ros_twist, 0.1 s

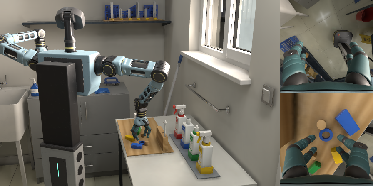R 216 -359 54, -1 0 -100, -73 69 0, 54, tips 19 -35 131, 19 35 131, -19 35 131, -19 -35 131. L 341 410 436, 0 0 -100, 0 -100 0, 112, tips 19 66 131, 19 -66 131, -19 -66 131, -19 66 131. Base. Camera -1424 -888 840, 91 30 -28, 31 -95 0

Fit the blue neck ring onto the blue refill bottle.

right_twist: {linear: {x: 0.010, y: -0.006, z: -0.059}, angular: {x: 0.00, y: 0.00, z: 0.00}}
right_gripper: {position: 0.054}
right_thumb: {thumb_x: 0.000, thumb_y: 0.000, thumb_z: 0.000}
right_index: {index_x: 0.000, index_y: 0.000, index_z: 0.000}
right_middle: {middle_x: 0.000, middle_y: 0.000, middle_z: 0.000}
right_ring: {ring_x: 0.000, ring_y: 0.000, ring_z: 0.000}
left_twist: {linear: {x: 0.000, y: 0.000, z: 0.000}, angular: {x: 0.00, y: 0.00, z: 0.00}}
left_gripper: {position: 0.112}
left_thumb: {thumb_x: 0.000, thumb_y: 0.000, thumb_z: 0.000}
left_index: {index_x: 0.000, index_y: 0.000, index_z: 0.000}
left_middle: {middle_x: 0.000, middle_y: 0.000, middle_z: 0.000}
left_ring: {ring_x: 0.000, ring_y: 0.000, ring_z: 0.000}
cmd_vel: {linear: {x: 0.000, y: 0.000}, angular: {z: 0.00}}
